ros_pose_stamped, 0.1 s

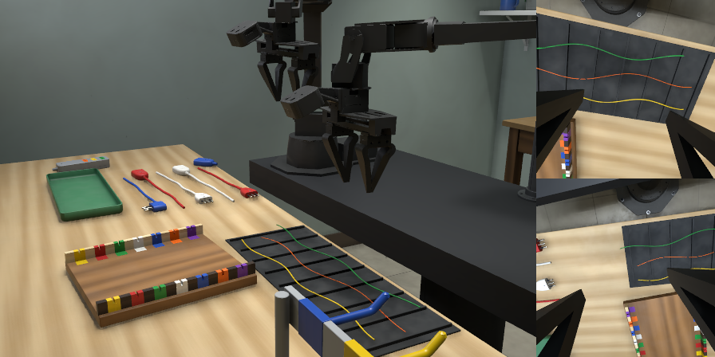R 312 -178 266, -2 -3 -100, -7 100 -3, 66. L 346 80 179, 2 4 -100, 12 99 4, 66. Camera 852 727 420, -46 -84 -28, -87 49 -1
right_pose: {position: {x: 0.3117, y: -0.1777, z: 0.2662}, orientation: {x: 0.033, y: -0.999, z: 0.015, w: 0.010}}
right_gripper: {position: 0.0660}
left_pose: {position: {x: 0.3464, y: 0.0796, z: 0.1787}, orientation: {x: 0.061, y: 0.998, z: 0.021, w: 0.007}}
left_gripper: {position: 0.0660}

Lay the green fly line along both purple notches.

right_pose: {position: {x: 0.3122, y: -0.1769, z: 0.2604}, orientation: {x: 0.014, y: -1.000, z: 0.012, w: 0.012}}
left_pose: {position: {x: 0.3452, y: 0.0809, z: 0.1730}, orientation: {x: 0.041, y: 0.999, z: 0.021, w: 0.004}}
